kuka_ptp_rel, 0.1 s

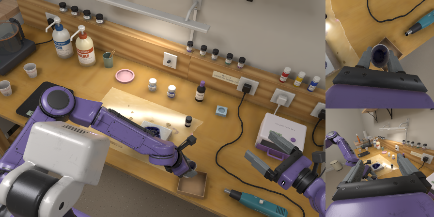R joints 152 93 35 109 1 -54 117, 514 -282 1130, 46 88 -7, 89 -46 2, 94. L joints 105 12 63 100 56 48 47, 513 -98 866, 42 -39 -82, -68 -74 0, 46. Torso joints 699. Camera -29 -184 1801, 61 23 -76, 41 -91 5

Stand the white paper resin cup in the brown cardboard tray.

L: PTP_REL {A1 -0.23, A2 -0.69, A3 0.06, A4 -0.45, A5 -0.17, A6 0.13, A7 0.30}
L: GRIP(44.4)
